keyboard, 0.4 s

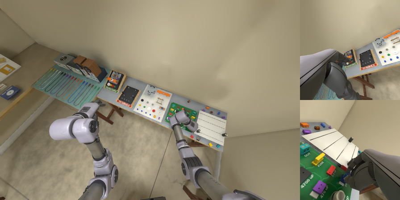R 354 883 168, 11 99 -6, 91 -12 -40, 3, tips 15 39 123, 22 62 125, 5 52 124, -12 43 56, -28 41 51. L -290 557 179, -7 100 6, -5 6 -100, 96, tips 15 12 123, 26 -105 124, 5 -106 125, -16 -106 122, -40 -102 103. Base. Head -6 64. Camera 930, 0 90 43, 100 0 0

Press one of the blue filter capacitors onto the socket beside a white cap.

R> a1 f7 s2 x3 thumb 1 1 -1 index 0 2 2 middle 0 -1 -2
